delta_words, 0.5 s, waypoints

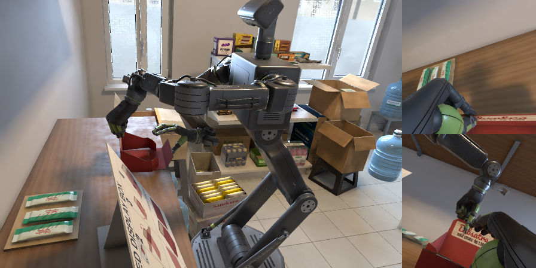R -112 522 1017, -72 43 -54, -45 -89 -10, 96, tips 14 -7 124, 21 105 124, 4 105 125, -12 105 122, -27 101 104. L -268 465 961, 2 99 15, 77 -11 63, 0, tips 14 -41 124, 17 -51 125, 6 -45 63, -10 -43 56, -22 -42 51. Base. Camera 597, 3 42 91, 100 -7 0

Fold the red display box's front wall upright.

R left 6 up 19 near 1 tipnear 1 cw 2 tipleft 7 close 11t501502500i500501500m500500500r500500500l499502498 L right 10 down 7 away 3 tipleft 2t514466481i507532482m500500500r500500500l501501501 B500500500
